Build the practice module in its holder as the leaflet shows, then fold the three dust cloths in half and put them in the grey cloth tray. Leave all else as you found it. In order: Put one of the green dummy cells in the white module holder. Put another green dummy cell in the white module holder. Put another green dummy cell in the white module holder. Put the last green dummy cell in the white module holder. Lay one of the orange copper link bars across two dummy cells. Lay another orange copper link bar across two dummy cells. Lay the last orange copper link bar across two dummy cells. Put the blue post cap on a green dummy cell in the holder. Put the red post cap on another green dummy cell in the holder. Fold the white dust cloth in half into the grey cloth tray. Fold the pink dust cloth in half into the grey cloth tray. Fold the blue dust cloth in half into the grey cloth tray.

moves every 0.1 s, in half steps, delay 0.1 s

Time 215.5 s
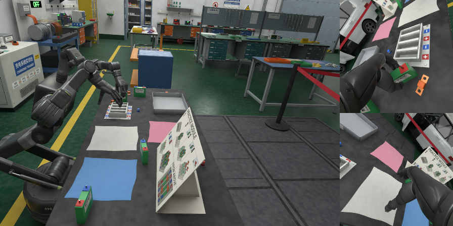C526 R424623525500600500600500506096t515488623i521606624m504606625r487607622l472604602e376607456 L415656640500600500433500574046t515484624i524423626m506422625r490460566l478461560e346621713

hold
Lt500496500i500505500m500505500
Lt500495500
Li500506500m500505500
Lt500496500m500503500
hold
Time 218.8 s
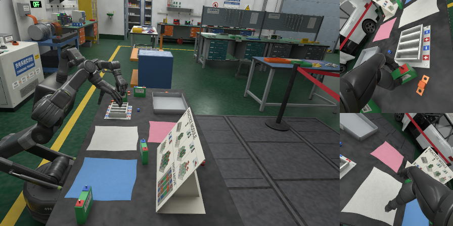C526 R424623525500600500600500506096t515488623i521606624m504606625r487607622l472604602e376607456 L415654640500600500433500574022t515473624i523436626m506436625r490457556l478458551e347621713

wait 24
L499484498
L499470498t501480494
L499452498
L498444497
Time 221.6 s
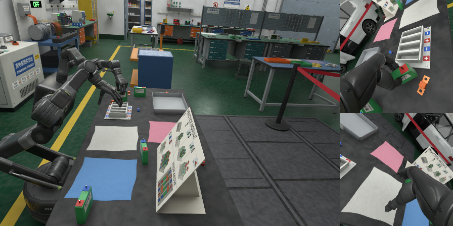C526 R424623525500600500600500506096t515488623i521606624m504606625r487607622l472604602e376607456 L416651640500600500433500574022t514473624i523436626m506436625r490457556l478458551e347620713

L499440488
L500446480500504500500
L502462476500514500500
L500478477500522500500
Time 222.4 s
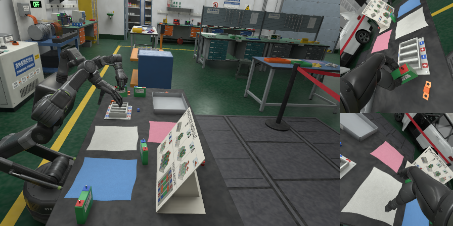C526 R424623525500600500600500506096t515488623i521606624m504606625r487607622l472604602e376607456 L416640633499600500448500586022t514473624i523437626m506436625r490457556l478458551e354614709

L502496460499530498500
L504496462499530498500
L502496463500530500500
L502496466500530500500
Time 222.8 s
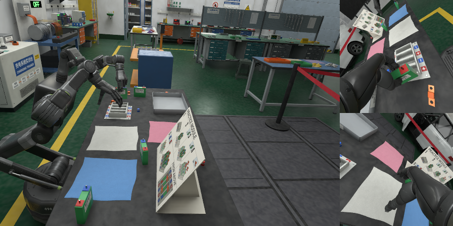C526 R424623525500600500600500506096t515488623i521606624m504606625r487607622l472604602e376607456 L417640626500600500466500594022t514473624i523437626m506436625r490457556l478458551e361611706

L501498469500530500500
L500496474498528501500
L500498474498522501500e528492481
L500502474500516500500
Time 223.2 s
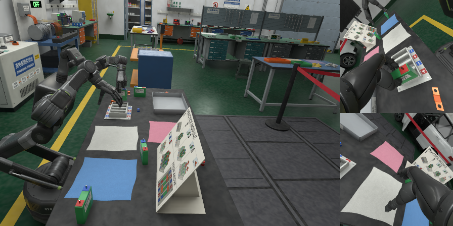C526 R424623525500600500600500506096t515488623i521606624m504606625r487607622l472604602e376607456 L418640620499600500485500599022t514473624i523437626m506436625r490457556l478458551e368610702

L500508480
L499510488
hold
L497502500
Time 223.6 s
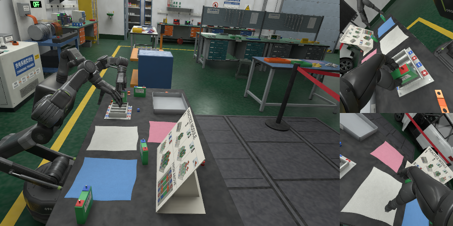C526 R424623525500600500600500506096t515488623i521606624m504606625r487607622l472604602e376607456 L418642617499600500490500599022t514473624i523437626m506436625r490457556l478458551e371609700

hold
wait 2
L498498501
L498502501500498500500
L498508501
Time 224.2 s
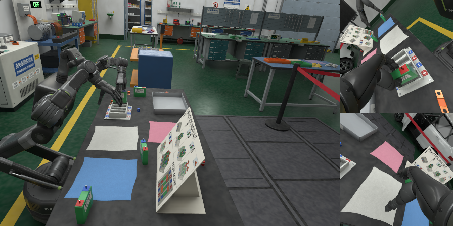C526 R424623525500600500600500506096t515488623i521606624m504606625r487607622l472604602e376607456 L418642617499600500490500599022t514473624i523437626m506436625r490457556l478458551e371609700

L498510501500498500500
L498510501500498500500
L498508501
L498510501500498500500
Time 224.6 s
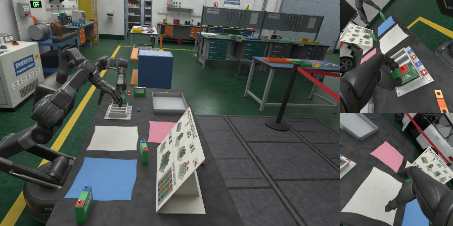C526 R424623525500600500600500506096t515488623i521606624m504606625r487607622l472604602e376607456 L418644617499600500488500599022t514473624i523437626m506436625r490457556l478458551e371610701

L497510500
L497510500
L499508498
L500508500
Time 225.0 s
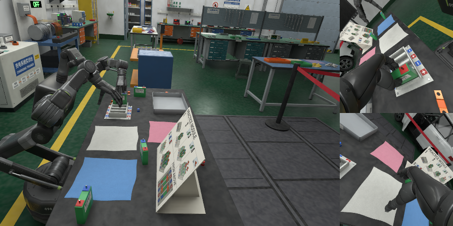C526 R424623525500600500600500506096t515488623i521606624m504606625r487607622l472604602e376607456 L418647617499600500488500599022t514473624i523437626m506436625r490457556l478458551e371611701

L498510501
L497510500t503480494
L497510500
L497508500
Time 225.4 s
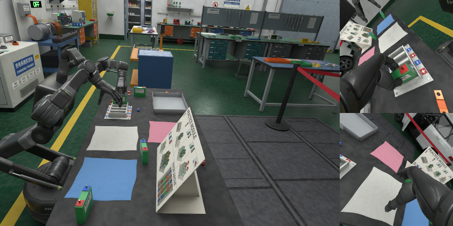C526 R424623525500600500600500506096t515488623i521606624m504606625r487607622l472604602e376607456 L418650617499600500488500599022t514473624i523437626m506436625r490457556l478458551e371613701

L498508501e498500501
L498508501e498500501
L497508500
L497510500
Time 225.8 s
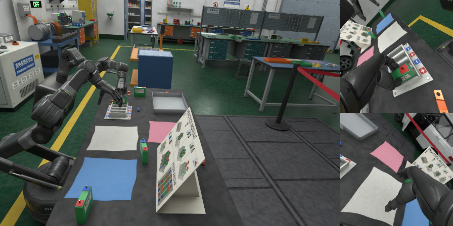C526 R424623525500600500600500506096t515488623i521606624m504606625r487607622l472604602e376607456 L418652617499600500487500599022t515473624i523436626m506436625r490457556l478458551e371613702

L497510500
L500510500
hold
L498504501
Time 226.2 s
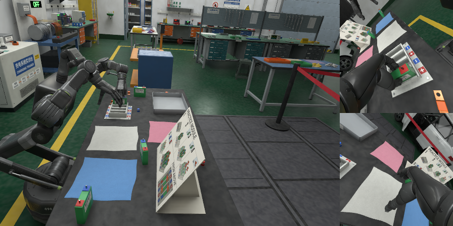C526 R424623525500600500600500506096t515488623i521606624m504606625r487607622l472604602e376607456 L418654617499600500488500599022t515473624i523437626m506436625r490457556l478458551e371614702

L498496501
hold
hold
hold
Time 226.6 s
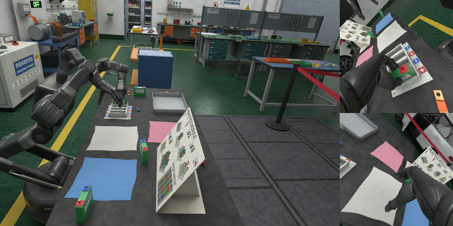C526 R424623525500600500600500506096t515488623i521606624m504606625r487607622l472604602e376608456 L418654617499600500488500599022t515473624i523436626m506436625r490457556l478458551e371614702

hold
hold
L497498500
L497500500
L497502500
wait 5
L498496501
hold
hold
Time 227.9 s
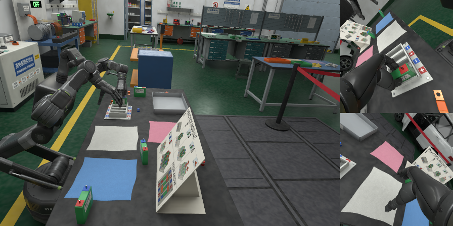C526 R424623525500600500600500506096t515488623i521606624m504606625r487607622l472604602e376608456 L418654617499600500488500599022t515473624i523436626m506436625r490457556l478458551e371614702

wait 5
Lt502486497i499508498m500507498
Lt500496499i500502499m500502499
Lt500501500i500499500m500499500
Lt500501500i500499500m500499500
Lt500502500i500498500m500498500
Lt500502500i500498500m500498500
Lt500505500i500493500m500494500r500501502l500501501
Lt500503500i500494500m500495500r500502504l500501504
Lt501501500i500497500r500501503l500501503
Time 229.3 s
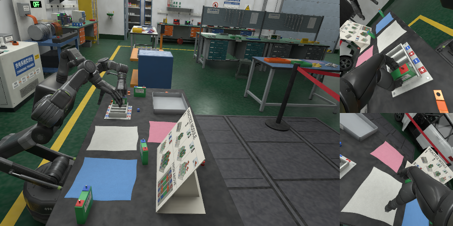C526 R424623525500600500600500506096t515488623i521606624m504606625r487607622l472604602e376607456 L418654617499600500488500599030t514477624i524432626m506432626r490457556l478459551e371614702

Lr500501506l501501505
Lt500501500i500498499m500498499
Lt500504500i500495499m500495499r500500504l500500503
Lr500500502l500500502
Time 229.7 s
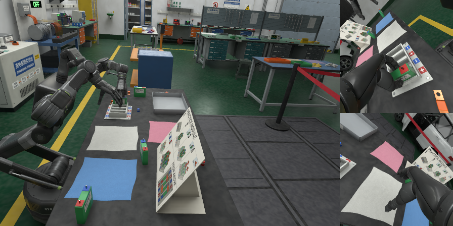C526 R424623525500600500600500506096t515488623i521606624m504606625r487607622l472604602e376608456 L418654617499600500488500599035t515478624i524428626m506428626r490459563l478460557e371614702

Lt500503500i500497500r500500502
hold
Ll501500501
Lr500501501
Ll500501501
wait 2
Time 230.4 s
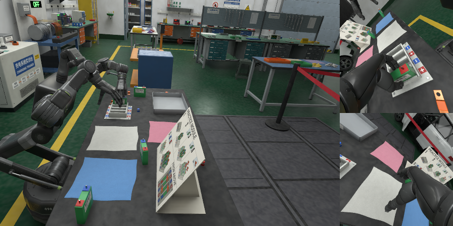C526 R424623525500600500600500506096t515488623i521606624m504606625r487607622l472604602e376608456 L418654617499600500488500599044t515482624i524424625m506423625r490460566l478461560e371614702

L497488500
L497472500t500501500
L500446503
L502422506
L511422527503502500500t500501500i500499500m500499500
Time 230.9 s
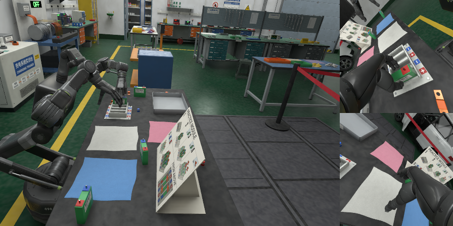C526 R424623525500600500600500506096t515488623i521606624m504606625r487607622l472604602e376608456 L418650617499600500488500599045t515483624i524424625m506423625r490460566l478461560e371613702

L521444554506504501500e495482496
L534472577507506500500
L538488589507506500500
L539496591508506501500t500501500i500499500m500499500
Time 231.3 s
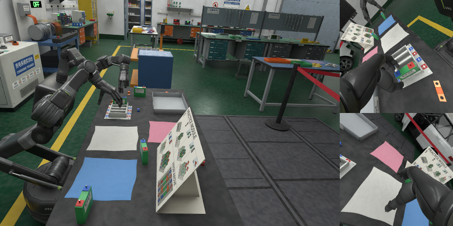C526 R424623525500600500600500506096t515488623i521606624m504606625r487607622l472604602e376607456 L422638626499600503490497599046t515484624i524423625m506422625r490460566l478461560e370610701

L539498591510506500500
L538498589510506500500e502500499
L538498589510506500500
L538498589510506500500
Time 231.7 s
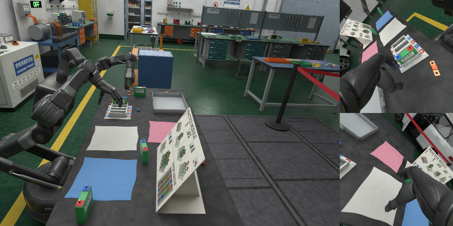C526 R424623525500600500600500506096t515488623i521606624m504606625r487607622l472604602e376607456 L430638644499600508494492599048t515484624i524422625m507422625r490460566l478461560e370612702

L540498588510508500500
L540498588510508500500
L538498589509506498500e523496485
L538500589510506500500t500501500i500499500m500499500e524490479
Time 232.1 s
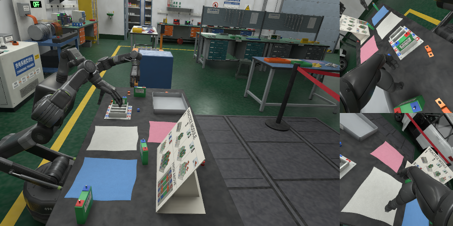C526 R424623525500600500600500506096t515488623i521606624m504606625r487607622l472604602e376607456 L438638661499599513498487599048t515484624i524422625m507422625r490460566l478461560e373612700

L538500589512508499500
L534510577510506500500
L525528559507504500500
L514538535
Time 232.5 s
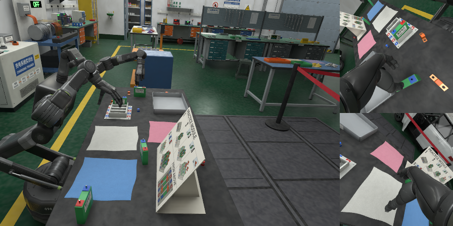C526 R424623525500600500600500506096t515488623i521606624m504606625r487607622l472604602e376608456 L445639678500598519503481598049t515485624i524421625m507421625r490460566l478461560e377611696

L505538516
L501526504
hold
hold
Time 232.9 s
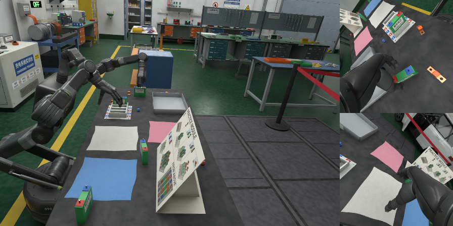C526 R424623525500600500600500506096t515488623i521606624m504606625r487607622l472604602e376608456 L448646683500598520503480598049t515485624i524421625m507421625r490460566l478461560e379614697

hold
L497498500t501499500
L497502500i500501500m500501500
L497508500
L499510498
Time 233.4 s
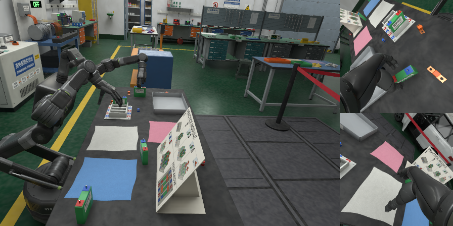C526 R424623525500600500600500506096t515488623i521606624m504606625r487607622l472604602e376608456 L448647683500598521503479598049t515485624i524421625m507421625r490460566l478461560e378614697

L499512498
L499510498t500498500i500501500
L496512498t500493499i500503500m500503500r500499499l501499499
L497510500t500499500i500501500m500501500r500499500l501500500
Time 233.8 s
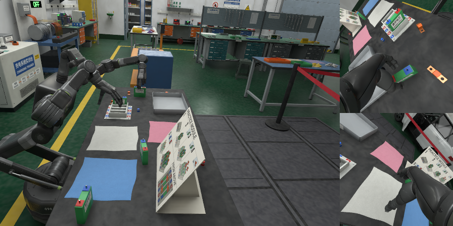C526 R424623525500600500600500506096t515488623i521606624m504606625r487607622l472604602e376608456 L448649683500598521503479598047t515484624i524422625m507422625r490460566l478461560e378615698

L497510500
L497510500m500500501r500500501
L497510500t500501500m500501500e498502501
L499510498i500501500e497498500
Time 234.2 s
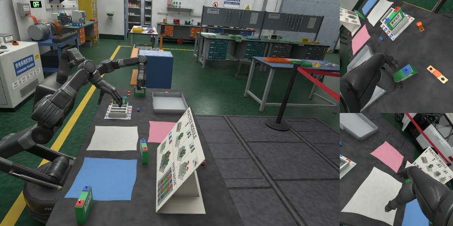C526 R424623525500600500600500506096t515488623i521606624m504606625r487607622l472604602e376608456 L448652683500598521503479598045t515483624i524423625m507423625r490459566l479461560e378616698

L499510498
L499512498
L497512500
hold
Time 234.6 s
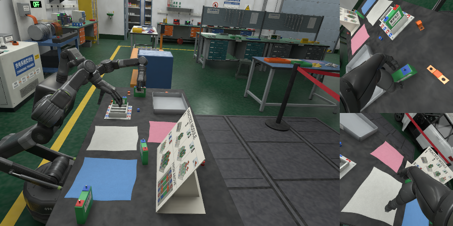C526 R424623525500600500600500506096t515488623i521606624m504606625r487607622l472604602e376607456 L447654683500598521503479598044t515483624i524424625m506424625r490460566l479461560e377617699

hold
hold
Lt500497500i500502500m500502500
Lt500495500i500505500m500505500
hold
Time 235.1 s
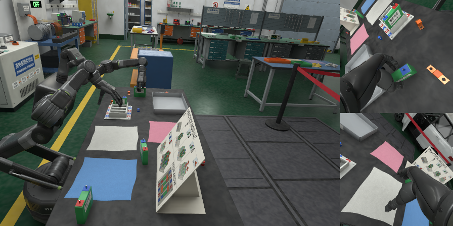C526 R424623525500600500600500506096t515488623i521606624m504606625r487607622l472604602e376607456 L447655683500598521503479598042t515482624i524425625m506425625r490460566l479461560e377617699

Lt499500500i500499500m500500501
Lt500495499i500502500m500502500r500500499l500500499
Lt500499500l500499500
Lt500496500i500502500m500503499
Lt501489498i499505499m500506498r500500498l500500498
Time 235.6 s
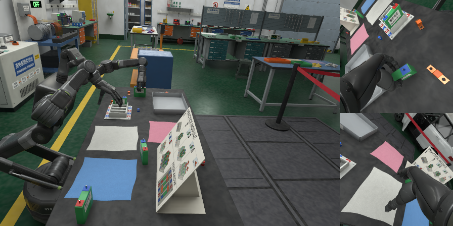C526 R424623525500600500600500506096t515488623i521606624m504606625r487607622l472604602e376607456 L447655683500598521503479598033t515477624i524429625m506429625r490460566l479461559e377617699

Lt501488498i499505499m500506499r500500497l500500497
Lt501485496i499507498m500507498r500500497
Lt501486496i499507499m499507498r500500497l501499497
Lt501484495i499509498m499509497r500500497
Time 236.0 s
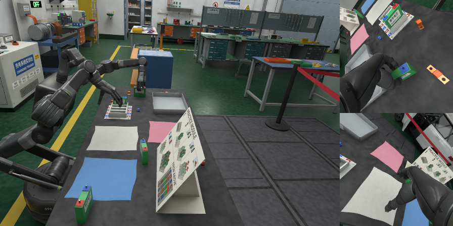C526 R424623525500600500600500506096t515488623i521606624m504606625r487607622l472604602e376607456 L447655683500598521503479598024t515471623i523432625m507433624r490460563l479461557e377617699

Lr500500497l501499498
Lm500510497r500500497l500500498
Ll500500498
Lm500509497r500499497l500500498
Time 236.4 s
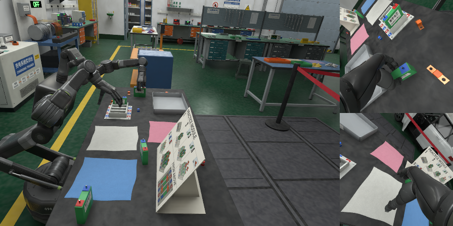C526 R424623525500600500600500506096t515488623i521606624m504606625r487607622l472604602e376607456 L447655683500598521503479598023t515471623i523433625m506433624r490460560l479459554e377617699

hold
hold
L499494498r499499499l500499499
L499488498
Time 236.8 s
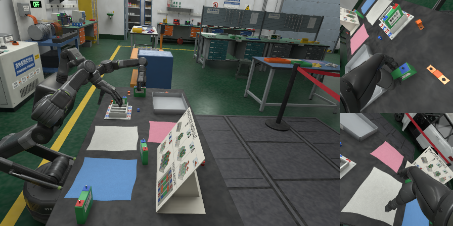C526 R424623525500600500600500506096t515488623i521606624m504606625r487607622l472604602e376607456 L447655683500598521503479598023t515471623i523433625m507433624r490459557l479459552e377617699

L499484498
L497482500r500498499
L497482500
L496482498
